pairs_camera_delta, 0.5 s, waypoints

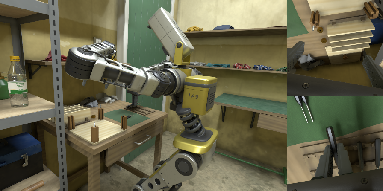R -65 59 1162, -6 97 22, -78 -18 60, 10. L -255 -57 864, -40 80 44, -81 -9 -59, 110. Base. Camera 1182, 6 -97 -22

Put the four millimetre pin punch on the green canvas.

R: position x=-46 y=+18 z=-85 rotation rx=-0.2 ry=-1.1 rz=-0.3 grip=-10 | L: position x=+0 y=+0 z=+0 | base forward=+0 left=+0 turn_left=+0.0
